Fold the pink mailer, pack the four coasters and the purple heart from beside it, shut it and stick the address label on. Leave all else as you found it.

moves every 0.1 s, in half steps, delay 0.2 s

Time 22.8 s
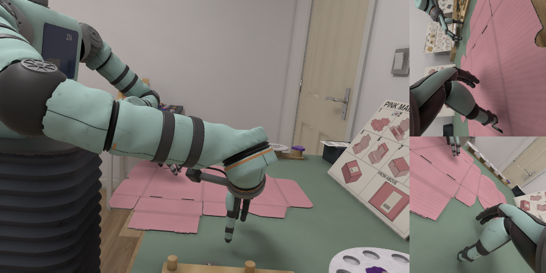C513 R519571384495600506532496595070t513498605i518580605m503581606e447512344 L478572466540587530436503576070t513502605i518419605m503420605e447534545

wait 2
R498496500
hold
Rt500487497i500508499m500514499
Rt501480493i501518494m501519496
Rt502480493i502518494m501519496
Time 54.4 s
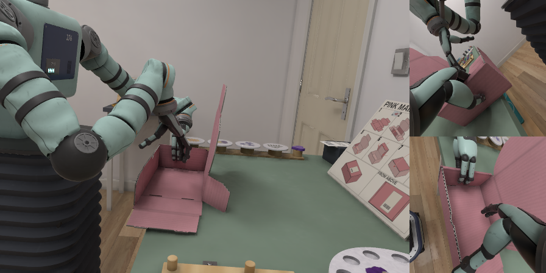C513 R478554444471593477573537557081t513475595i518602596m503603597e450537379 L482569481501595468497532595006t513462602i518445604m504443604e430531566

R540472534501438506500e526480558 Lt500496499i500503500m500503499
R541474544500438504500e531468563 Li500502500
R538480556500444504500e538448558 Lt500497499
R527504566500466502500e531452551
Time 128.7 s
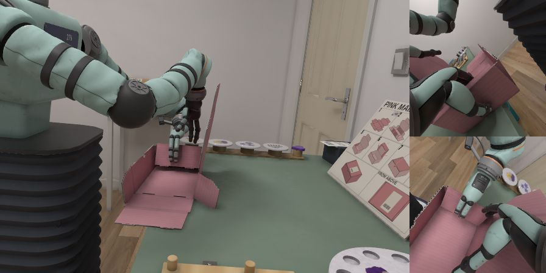C513 R489548464481591463530541586081t513475595i518603596m503604597e465519395 L480570481499597476505524597036t513485605i518437605m503436606e432532563

hold
hold
Lt499500500
L498498498m499501500
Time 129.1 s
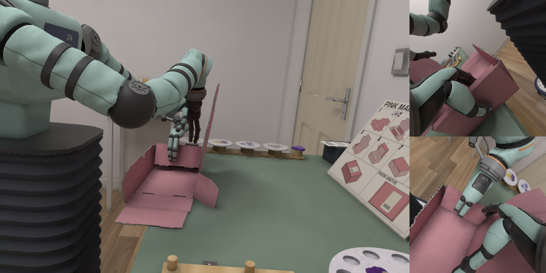C513 R489548464481591463530541586081t513475595i518603596m503604597e465519395 L480569481498598482509518598036t513485604i518436605m504436605e434530562

L496498498
L492496497
hold
hold
hold
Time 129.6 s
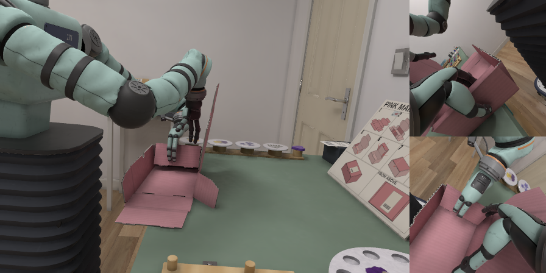C513 R489548464481591463530541586081t513475595i518603596m503604597e465519395 L480569481498598482509518598036t512485604i518436605m503437605e434530563

L498498498506500499500i500504500
R500498498500498500500 L498500498512500499500
L498502498516500498500t500499500i500500501
R498498500500498500500 L498504498518498498500t501485498i500507499m500505499
R498498500500498500500 L498504498516496498500t503473492i499516496m501509497
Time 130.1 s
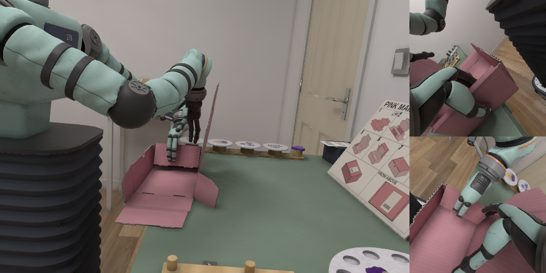C513 R489549464482591463529541586081t513475595i518603596m503604597e465519395 L479569481499599487509513599035t512485604i518438605m503437605e436529562

R500498498500496500500 L498502498512496499500t504465486i499522492m501512496
R500496498 L500500496510496499500t503470488
L499500494508494499500t504470487i500522492m500513496
R498498498502498500500 L497498494500492500500
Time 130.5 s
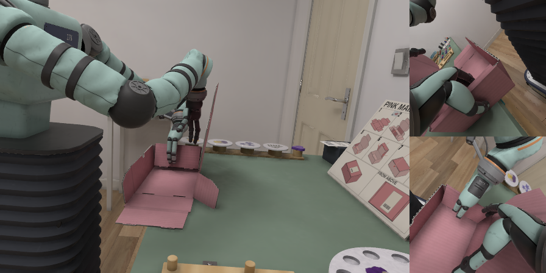C513 R490549464482591462527542587081t513475595i518603596m503604597e465518396 L480571482500600498507502600023t513476603i517442605m504441604e439527562

L498498496492492501500
R500498500500498500500 L498498498488492499500i498519493
R500496500500496500500 L498498498486494499500
L498498498484494500500
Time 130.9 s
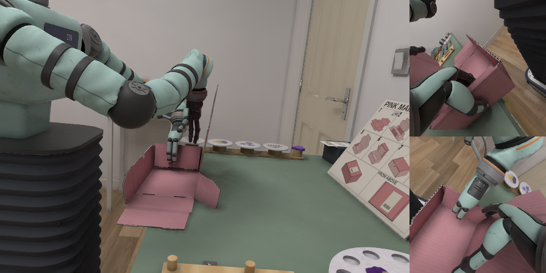C513 R490549464483591462526541587081t513475595i518603596m503604597e465519396 L480571481500600496501504600022t512477604i519444604m504442605e436528562

R500498498500498500500 L498496498484494500500
L498496498482496500500
R498498498500498498500 L498496500478498500500
R498498500500496498500 L498496502478498498500
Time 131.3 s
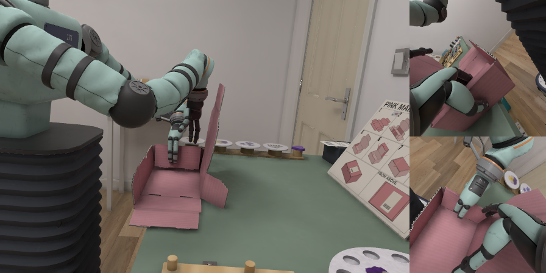C513 R490549464483591462524541588081t513475595i518603596m503604597e465518396 L480570480501599484497516599021t512475603i517443604m503442604e431531564

R500496500 L498496500480498498500
R500496498500498500500 L498496500486500499500
R500498498500498500500
hold
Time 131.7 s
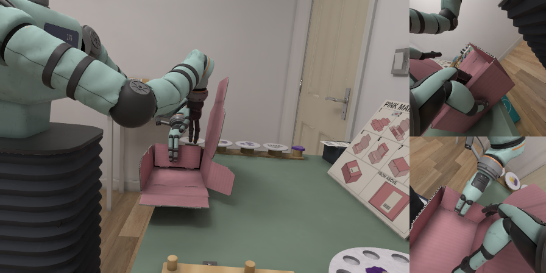C513 R490549465485591461522541588081t513475595i518603596m503604597e465518397 L480570481501595469496531595020t513475603i517443604m503443604e426535564

hold
hold
R490492459506498497500 L497496494504500500500t501485495i500511497m500506498
R484490421515498494500 L499494490510500499500t499500500i500501500m500501500
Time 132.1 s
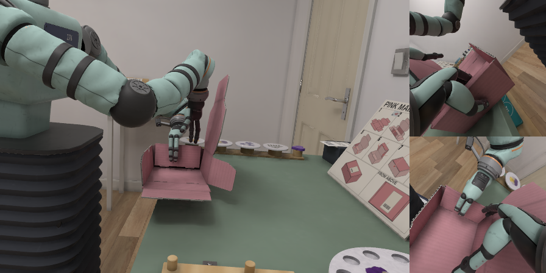C513 R491549465485591461522541588081t513475595i518603596m503604597e465518397 L480570481501595468496532595020t513475603i517443604m503443604e426535564

R483506415527498491500e452562408 L499492486512500499500t500501500i500499500m500499500
R484528425537498488500 L499494488512498501500t500501500i500498500m500498500
R485546437541498486500 L499494490514498501500t501500500i500498500m500498500
R488558447537500486500 L497494490512500501500t500501500i500498500m500498500
